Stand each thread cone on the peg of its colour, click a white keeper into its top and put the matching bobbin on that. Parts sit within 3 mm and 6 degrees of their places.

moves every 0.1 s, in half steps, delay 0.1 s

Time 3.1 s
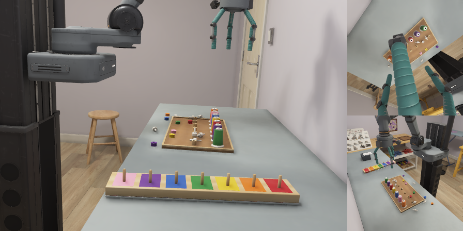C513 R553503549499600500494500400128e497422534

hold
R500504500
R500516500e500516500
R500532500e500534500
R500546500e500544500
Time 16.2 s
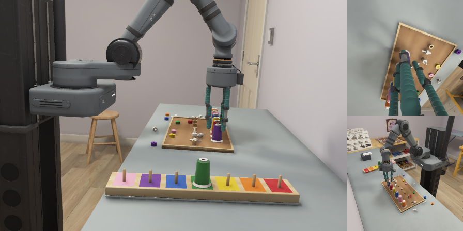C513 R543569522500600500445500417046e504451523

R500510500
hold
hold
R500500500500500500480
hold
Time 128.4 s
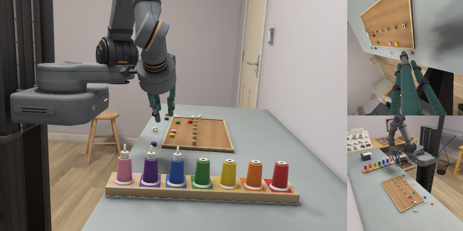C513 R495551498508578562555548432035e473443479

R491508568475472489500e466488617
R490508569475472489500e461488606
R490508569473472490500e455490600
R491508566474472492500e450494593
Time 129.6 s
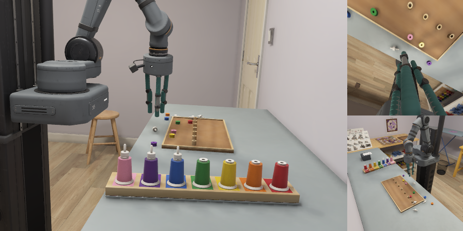C513 R489562542500600507595503469035e451442530

R495552555483482497500
R494548536490490498500
R496534515497496499500
R500518500
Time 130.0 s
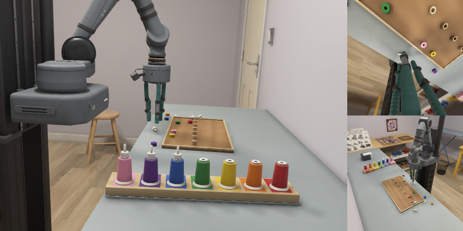C513 R488571548500600500597500476035e457447538

hold
hold
R500500500
hold
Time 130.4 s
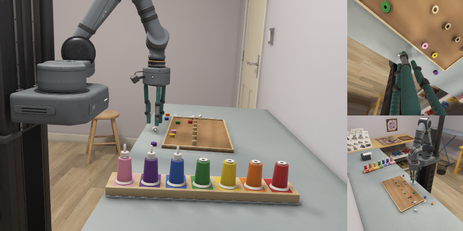C513 R488571548500600501597500475035e457447538

hold
hold
R502520499
R504538500498500501500
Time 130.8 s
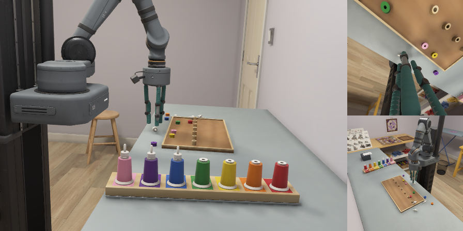C513 R488573548500600501597500475035e459448539

R503540501
R501528502
R499514498
hold
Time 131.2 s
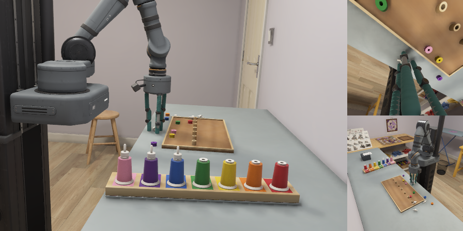C513 R488579548500600500597500475035e464452540

hold
R500500500500500500465
hold
hold
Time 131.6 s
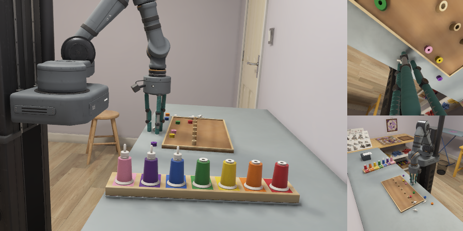C513 R489579548500600500597500475023e464452540

hold
hold
hold
hold
